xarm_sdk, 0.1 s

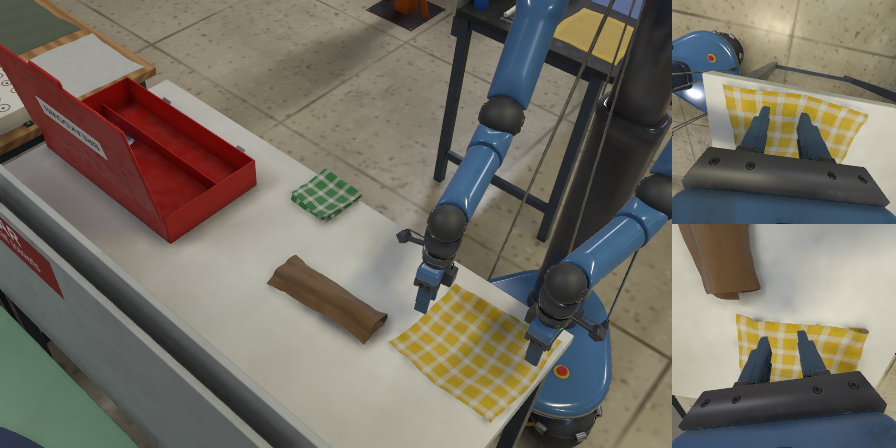R 600 -79 74, 13 0 -99, -97 -22 -12, 38. L 543 172 74, -1 0 -100, 100 1 -1, 40. Base. Camera 1457 400 1305, -52 -46 -72, -68 74 3
right.set_servo_cartesian([600.4, -78.7, 73.9, -172.8, -1.4, -77.3])
right.set_gripper_position(343)
left.set_servo_cartesian([542.8, 172.0, 73.8, -179.3, -0.2, 90.5])
left.set_gripper_position(360)
base.move(0.0, 0.0, 0.0)

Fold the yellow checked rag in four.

right.set_servo_cartesian([588.3, -78.6, 69.6, -176.6, -0.1, -83.7])
right.set_gripper_position(371)
left.set_servo_cartesian([556.4, 172.9, 72.5, -179.5, -0.2, 90.5])
base.move(0.0, -0.1, 0.0)
